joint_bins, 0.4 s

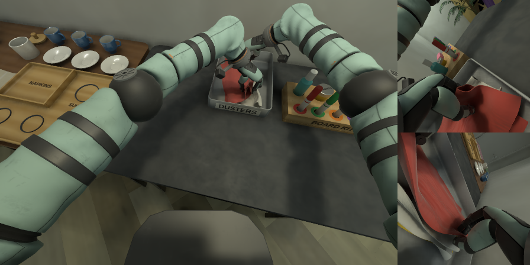R joints 84 38 -56 39 120 -64 -61, 744 -190 46, 36 -9 -93, 22 98 0, 14, tips 13 28 104, 18 54 105, 3 56 105. L joints 97 0 -62 27 126 -76 -47, 580 -169 43, 9 -3 -100, 23 97 0, 12, tips 13 -27 105, 18 -51 107, 3 -52 106. Torso joints 171. Base. Head 0 49. Camera 184 -1 466, 47 0 -88, 0 -100 0

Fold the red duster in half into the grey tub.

128 133 125 132 133 126 128 127 128 126 128 128 130 128 128 129 128 127 128 131 133 127 135 126 140 128 131 128 127 125 128 129 124 127 128 128 128 128 128 128
